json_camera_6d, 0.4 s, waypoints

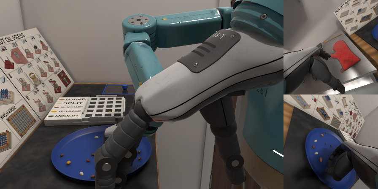R -56 169 620, -4 92 39, -70 -30 64, 0, tips 18 37 105, 19 55 108, 6 43 69. L 32 78 231, 0 94 35, 98 -7 20, 96, tips 15 12 123, 21 -106 124, 4 -106 125. Base. Camera 391, 0 -94 -35
{"right": {"position": [-0.056, 0.169, 0.620], "rotation": [-0.709, 0.247, -0.660, -0.704, -0.301, 0.644], "gripper": 0.000, "thumb": [0.018, 0.037, 0.105], "index": [0.019, 0.055, 0.108], "middle": [0.006, 0.043, 0.069]}, "left": {"position": [0.032, 0.078, 0.231], "rotation": [-0.211, -0.345, 0.915, 0.978, -0.072, 0.198], "gripper": 0.096, "thumb": [0.015, 0.012, 0.123], "index": [0.021, -0.106, 0.124], "middle": [0.004, -0.106, 0.125]}, "base": [0.000, 0.000, 0.000]}

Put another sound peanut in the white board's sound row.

{"right": {"position": [-0.051, 0.153, 0.618], "rotation": [-0.709, 0.247, -0.660, -0.704, -0.301, 0.643], "gripper": 0.000, "thumb": [0.018, 0.039, 0.104], "index": [0.019, 0.051, 0.107], "middle": [0.006, 0.043, 0.065]}, "left": {"position": [0.031, 0.078, 0.231], "rotation": [-0.211, -0.344, 0.915, 0.978, -0.074, 0.198], "gripper": 0.096, "thumb": [0.015, 0.012, 0.123], "index": [0.021, -0.106, 0.124], "middle": [0.004, -0.106, 0.125]}, "base": [0.000, 0.000, 0.000]}
